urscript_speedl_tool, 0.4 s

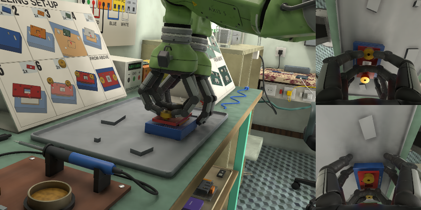R 76 197 719, -6 99 -12, 91 1 -41, 72, tips 18 -44 147, 18 44 146, -18 45 146, -18 -45 146. L 38 179 639, 0 100 0, -95 0 32, 17, tips 19 17 131, 18 -17 131, -18 -5 129, -18 5 129. Base. Camera 222, 2 24 97, 100 -8 0

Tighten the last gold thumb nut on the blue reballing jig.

speedl(in_tool([0.000, 0.000, 0.000, 0.00, 0.00, 0.00]), a=5) # right
rq_move(109) # right
set_thumb([0.000, 0.000, 0.000]) # right
set_index([0.000, 0.000, 0.000]) # right
set_middle([0.000, 0.000, 0.000]) # right
set_ring([0.000, 0.000, 0.000]) # right
speedl(in_tool([0.015, -0.033, 0.000, 0.00, 0.00, 2.13]), a=5) # left
rq_move(249) # left
set_thumb([0.000, 0.000, 0.000]) # left
set_index([0.000, 0.000, 0.000]) # left
set_middle([0.000, 0.000, 0.000]) # left
set_ring([0.000, 0.000, 0.000]) # left
set_base([0.000, 0.000, 0.000])
